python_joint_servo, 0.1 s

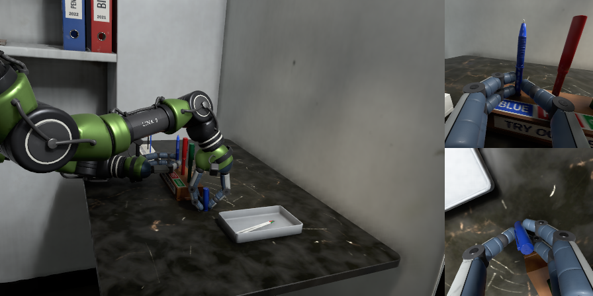R joints -32 27 71 -25 -73 -135, 596 55 777, -9 1 -100, -98 20 8, 4, tips 0 -10 145, 12 14 148, -12 7 146. L joints 9 -17 91 112 -37 -28, 556 251 814, 96 27 1, 27 -96 -1, 3, tips 0 9 145, 12 -11 146, -12 -11 146. Torso joints 570. Base. Camera 347 -709 1161, 33 90 -29, 94 -31 9
right.servo_j([-0.554, 0.471, 1.239, -0.435, -1.272, -2.348])
right.gripper.move(0.004)
right.move_thumb(0.000, -0.010, 0.145)
right.move_index(0.012, 0.014, 0.148)
right.move_middle(-0.012, 0.007, 0.146)
left.servo_j([0.159, -0.298, 1.593, 1.957, -0.641, -0.485])
left.gripper.move(0.003)
left.move_thumb(0.000, 0.009, 0.145)
left.move_index(0.012, -0.011, 0.146)
left.move_middle(-0.012, -0.011, 0.146)
torso.move(0.570)
base.move(0.000, 0.000, 0.000)

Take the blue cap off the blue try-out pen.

right.servo_j([-0.554, 0.473, 1.231, -0.432, -1.271, -2.348])
right.gripper.move(0.013)
right.move_thumb(0.000, -0.016, 0.145)
right.move_index(0.012, 0.018, 0.147)
right.move_middle(-0.012, 0.012, 0.146)
left.servo_j([0.159, -0.295, 1.575, 1.980, -0.649, -0.500])
left.gripper.move(0.000)
left.move_thumb(0.000, -0.013, 0.133)
left.move_index(0.012, 0.008, 0.136)
left.move_middle(-0.012, 0.010, 0.135)
